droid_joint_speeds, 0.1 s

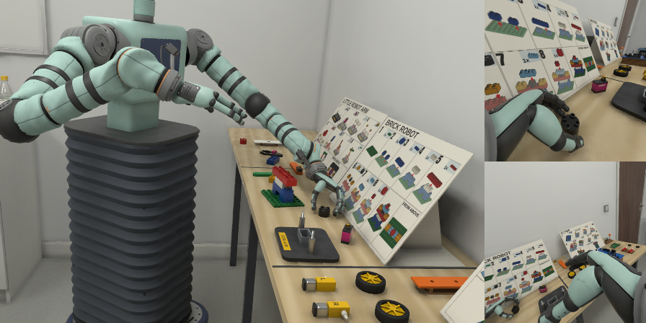R joints 14 57 7 118 89 -64 82, 489 -282 311, 25 80 -54, 95 -30 0, 81, tips 13 -10 103, 18 89 104, 3 89 106. L joints 51 22 -53 50 68 -21 53, 633 52 18, 8 -69 -72, -99 -13 1, 46, tips 12 -10 104, 18 -69 106, 3 -69 106. Torso joints 300. Base. Camera 940 -1051 464, -45 85 -28, 88 48 7

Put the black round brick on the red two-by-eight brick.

[0.00, 0.00, 0.00, 0.00, 0.00, 0.00, 0.00, 0.00, 0.000, 0.000, 0.000, 0.000, 0.000, 0.000, 0.000, 0.000, 0.000, 0.02, -0.03, -0.04, -0.10, 0.13, 0.06, -0.15, 0.43, 0.000, 0.000, 0.000, 0.000, 0.000, 0.000, 0.000, -0.001, -0.010, 0.000, 0.000, 0.000, 0.00]
